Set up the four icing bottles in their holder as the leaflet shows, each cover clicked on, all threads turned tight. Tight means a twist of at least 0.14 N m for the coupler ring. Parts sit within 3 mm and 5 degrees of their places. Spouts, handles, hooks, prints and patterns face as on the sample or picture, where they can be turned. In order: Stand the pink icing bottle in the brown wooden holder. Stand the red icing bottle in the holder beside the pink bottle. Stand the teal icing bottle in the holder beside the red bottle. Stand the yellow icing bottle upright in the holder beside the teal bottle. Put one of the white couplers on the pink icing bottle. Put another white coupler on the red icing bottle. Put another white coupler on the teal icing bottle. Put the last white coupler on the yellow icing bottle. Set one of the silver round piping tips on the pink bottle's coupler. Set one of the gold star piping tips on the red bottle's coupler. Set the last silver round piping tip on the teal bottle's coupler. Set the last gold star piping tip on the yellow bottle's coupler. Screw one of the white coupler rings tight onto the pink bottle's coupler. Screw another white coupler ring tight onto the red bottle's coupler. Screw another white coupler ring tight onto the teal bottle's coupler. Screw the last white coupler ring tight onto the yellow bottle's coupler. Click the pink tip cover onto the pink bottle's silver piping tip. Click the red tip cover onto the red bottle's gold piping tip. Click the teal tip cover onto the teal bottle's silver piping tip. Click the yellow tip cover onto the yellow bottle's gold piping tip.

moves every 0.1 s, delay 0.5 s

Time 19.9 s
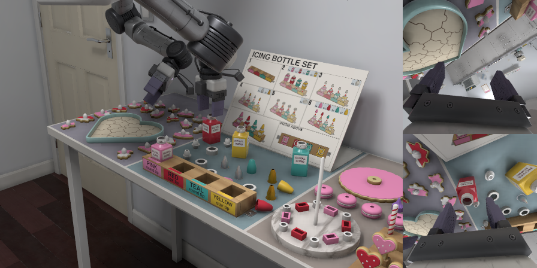C522 R509619579500600500559500419062e509550500 L459611592447564444514441420094e428558673

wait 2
R501508500
R501517500
R500525500
R500529500
R500524500
R500516500
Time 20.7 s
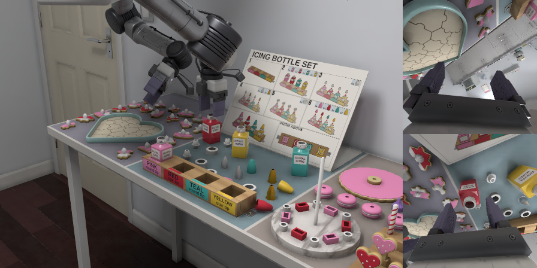C522 R510620580500600500559500419062e509550501 L459611592447564444514441420094e428558673

R500507500
hold
hold
hold
R501500500500500500477
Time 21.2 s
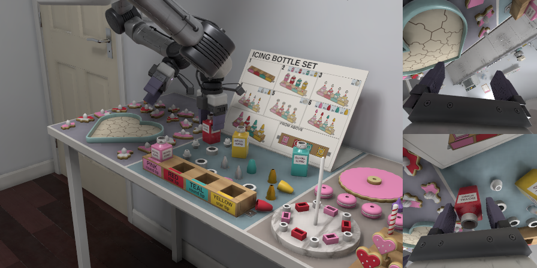C522 R510632580500600500559500419062e505555505 L459611592447564444514441420094e428558673

hold
hold
hold
hold
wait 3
R500498499
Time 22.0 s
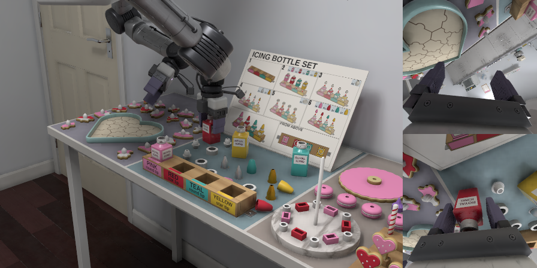C522 R510634580500600500559500419060e504555505 L459611592447564444514441420094e428558673

R500490496
R501481490e507495485
R504474475500499500500e511491469
R506472459500498500500e514486454
R502476447500497500500e512485446
R494482443499496501500e506486443
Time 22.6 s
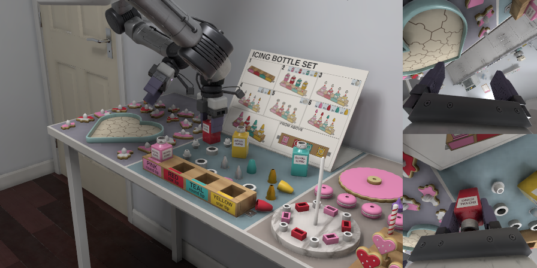C522 R510633579500600500559500419043e505554504 L459611592447564444514441420094e428558673

R485490443499495501500
R480496443500495500500
R477501444500495500500
R474503444500495500500
R473505446500496500500
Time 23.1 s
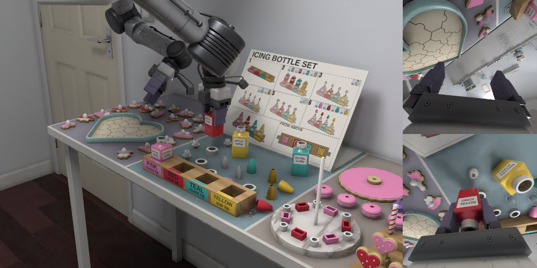C522 R511620561501600501561500421043e511548480 L459611592447564444514441420094e428558674

R473506449500497501500
R477505457499497501500
R482503467
R490502481
R496501492
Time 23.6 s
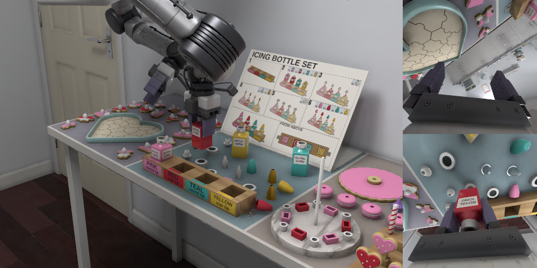C522 R500619530501600501568500427043e504543451 L459611592447564444514441420094e428558674

R500500498
hold
hold
hold
hold
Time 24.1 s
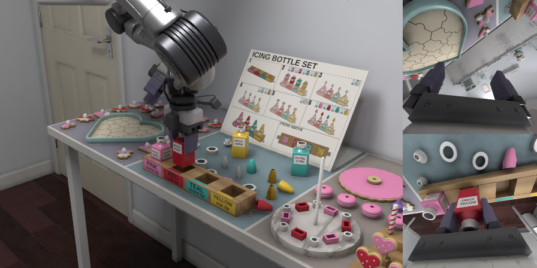C522 R490621513500600500571500429043e497540439 L459611592447564444514441420094e428558674

R500507501
R500515501501500499500
R500521501
R500522500
R500517500
R500509500
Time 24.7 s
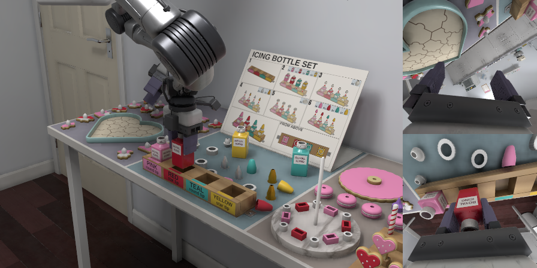C522 R490622512500600500571500429043e496541439 L459611592447564444514441420094e428558674

R500504500
hold
hold
R500500500500500500519
hold
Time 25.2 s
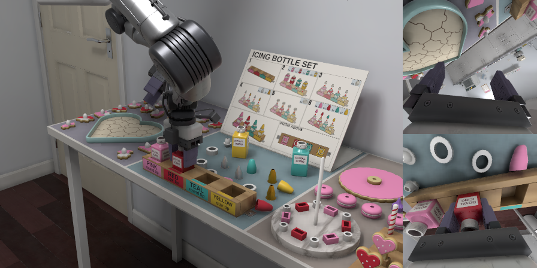C522 R490631513501600501571500429043e495545441 L459611592447564444514441420094e428558674

hold
hold
hold
hold
R500498500
R500489500
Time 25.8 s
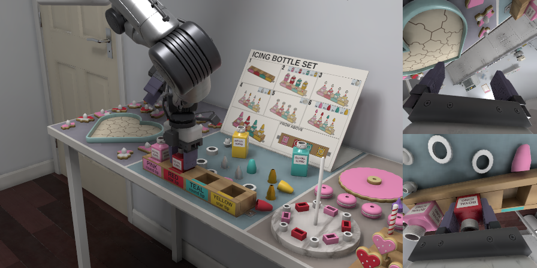C522 R490632513500600501571500429045e495545442 L459611592447564444514441420094e428558674

R503478500
R513471502500503500500
R527470505500507500500
R543478508500512500500
R555488510500518500500
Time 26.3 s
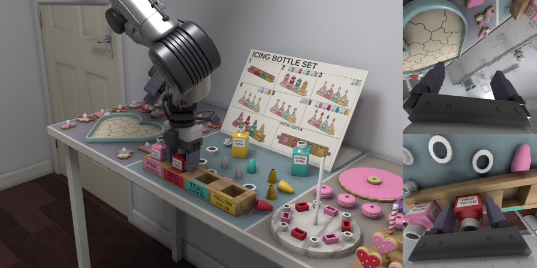C522 R490630513501600501571500429062e495544441 L459611592447564444514441420094e428558674

R560493512500522500500
R561495512500525500500
R561496511500526500500
R560497510500527500500
R561499509500527500500
